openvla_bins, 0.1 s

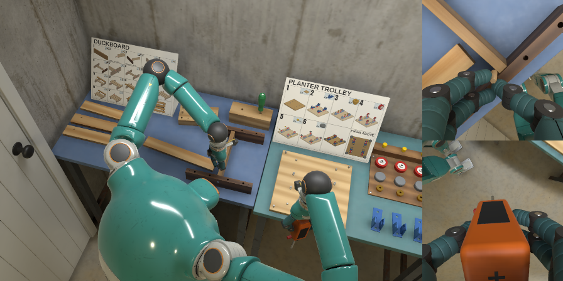R 261 252 1191, -1 60 80, 96 -22 17, 35, tips 0 -25 144, 12 27 146, -12 28 146. L 28 94 1606, 2 52 86, 41 78 -48, 0, tips 0 8 145, 12 -9 147, -12 -3 145. Base. Camera 1483, -1 -59 -81

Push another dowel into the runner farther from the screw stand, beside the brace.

128 128 128 128 128 128 41 128 128 128 128 128 128 128 128 128 133 141 122 129 132 136 0 128 128 128 128 128 128 128 128 128 128 128 128
